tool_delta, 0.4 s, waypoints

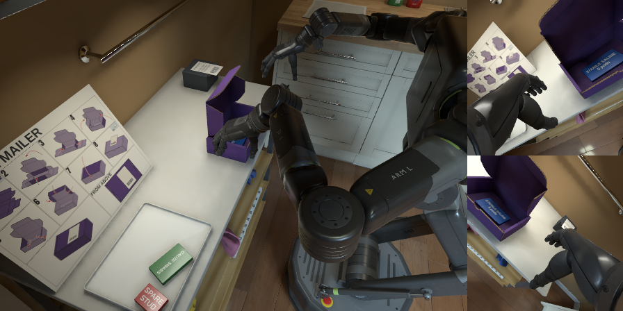R 178 581 1001, -5 100 0, -99 -5 10, 96, tips 15 -9 124, 21 102 125, 4 103 126, -13 103 121, -27 101 104. L 22 597 622, 0 100 0, 93 0 -37, 69, tips 16 -5 124, 21 -88 125, 4 -88 125, -13 -89 121, -27 -88 109. Base. Camera 1539, 1 70 71, 100 -2 0

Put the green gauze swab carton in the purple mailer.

R501500499500500500499t500501500i500500500m500500500r500500500l499502500 L326473499500500525501t500501500i500500500m500500500r500500500l499497499 B500500500
